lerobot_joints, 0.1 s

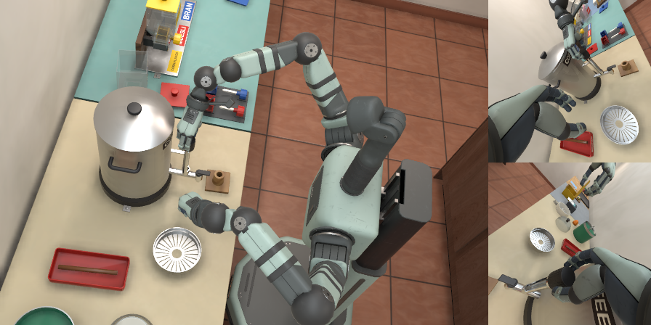R joints 142 26 39 90 13 -48 -73, 519 -84 264, 0 1 -100, 23 97 0, 38, tips 13 14 104, 20 65 106, 5 65 105, -8 34 55. L joints 166 45 42 109 43 -39 -60, 447 185 341, 0 0 -100, -70 71 0, 32, tips 12 -17 105, 20 -62 106, 5 -62 105, -8 -34 55. Torso joints 644. Base. Camera 392 804 1612, -3 -54 -84, -97 -19 15
{"right_j1.pos": 141.7, "right_j2.pos": 25.5, "right_j3.pos": 39.1, "right_j4.pos": 89.6, "right_j5.pos": 12.7, "right_j6.pos": -48.2, "right_j7.pos": -73.1, "right_grip.pos": 48, "right_thumb_x.pos": 12.9, "right_thumb_y.pos": 14.0, "right_thumb_z.pos": 104.4, "right_index_x.pos": 19.7, "right_index_y.pos": 65.0, "right_index_z.pos": 105.6, "right_middle_x.pos": 4.9, "right_middle_y.pos": 64.9, "right_middle_z.pos": 105.4, "right_ring_x.pos": -8.1, "right_ring_y.pos": 33.5, "right_ring_z.pos": 55.3, "left_j1.pos": 166.0, "left_j2.pos": 45.0, "left_j3.pos": 42.1, "left_j4.pos": 108.6, "left_j5.pos": 43.2, "left_j6.pos": -39.1, "left_j7.pos": -59.6, "left_grip.pos": 40, "left_thumb_x.pos": 12.4, "left_thumb_y.pos": -16.9, "left_thumb_z.pos": 104.7, "left_index_x.pos": 19.7, "left_index_y.pos": -62.1, "left_index_z.pos": 105.8, "left_middle_x.pos": 4.8, "left_middle_y.pos": -61.5, "left_middle_z.pos": 105.2, "left_ring_x.pos": -8.3, "left_ring_y.pos": -33.7, "left_ring_z.pos": 55.3, "t1.pos": 643.7, "forward.pos": 0.0, "left.pos": 0.0, "turn_left.pos": 0.0}

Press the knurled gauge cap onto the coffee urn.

{"right_j1.pos": 135.2, "right_j2.pos": 20.0, "right_j3.pos": 37.1, "right_j4.pos": 75.8, "right_j5.pos": 2.5, "right_j6.pos": -70.0, "right_j7.pos": -90.1, "right_grip.pos": 47, "right_thumb_x.pos": 13.1, "right_thumb_y.pos": 13.3, "right_thumb_z.pos": 104.4, "right_index_x.pos": 19.6, "right_index_y.pos": 64.9, "right_index_z.pos": 105.7, "right_middle_x.pos": 4.8, "right_middle_y.pos": 64.9, "right_middle_z.pos": 105.4, "right_ring_x.pos": -8.2, "right_ring_y.pos": 33.5, "right_ring_z.pos": 55.0, "left_j1.pos": 166.1, "left_j2.pos": 45.0, "left_j3.pos": 42.1, "left_j4.pos": 108.6, "left_j5.pos": 43.2, "left_j6.pos": -39.1, "left_j7.pos": -59.5, "left_grip.pos": 40, "left_thumb_x.pos": 12.4, "left_thumb_y.pos": -17.0, "left_thumb_z.pos": 104.7, "left_index_x.pos": 20.2, "left_index_y.pos": -62.1, "left_index_z.pos": 105.7, "left_middle_x.pos": 4.8, "left_middle_y.pos": -62.0, "left_middle_z.pos": 105.2, "left_ring_x.pos": -8.3, "left_ring_y.pos": -33.7, "left_ring_z.pos": 55.4, "t1.pos": 643.7, "forward.pos": 0.1, "left.pos": 0.0, "turn_left.pos": 0.0}
